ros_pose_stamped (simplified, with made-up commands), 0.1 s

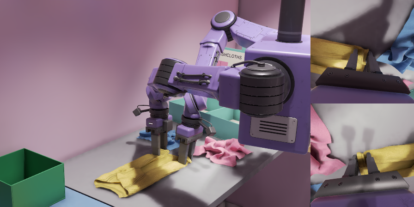R 359 -117 15, 10 4 -99, 23 97 6, 28. L 466 -143 15, -6 7 -100, -23 -97 -6, 28. Base. Camera -93 1200 625, 38 -88 -29, -92 -40 2
right_pose: {position: {x: 0.3591, y: -0.1166, z: 0.0150}, orientation: {x: 0.117, y: 0.992, z: 0.024, w: 0.048}}
right_gripper: {position: 0.0275}
left_pose: {position: {x: 0.4662, y: -0.1435, z: 0.0153}, orientation: {x: -0.992, y: 0.116, z: 0.036, w: 0.033}}
left_gripper: {position: 0.0283}
base: {forward: 0.0000, left: 0.0000, turn_left: 0.000}

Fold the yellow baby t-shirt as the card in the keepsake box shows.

right_pose: {position: {x: 0.3607, y: -0.1127, z: 0.0122}, orientation: {x: 0.117, y: 0.992, z: 0.021, w: 0.045}}
right_gripper: {position: 0.0247}
left_pose: {position: {x: 0.4673, y: -0.1396, z: 0.0122}, orientation: {x: -0.992, y: 0.116, z: 0.041, w: 0.030}}
left_gripper: {position: 0.0254}
